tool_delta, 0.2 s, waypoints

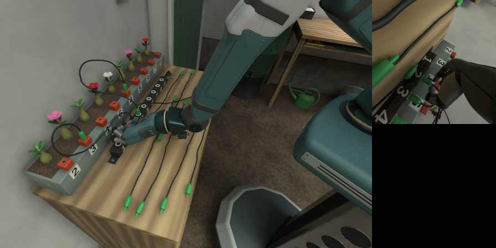R -174 423 386, -73 29 62, -64 7 -77, 6, tips 18 32 107, 18 63 108, 7 43 70. Base. Camera 1335, 4 72 69, 100 -6 0

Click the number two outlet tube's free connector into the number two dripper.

R495499477498500498501t500500499i500500500m499500505 B500500500
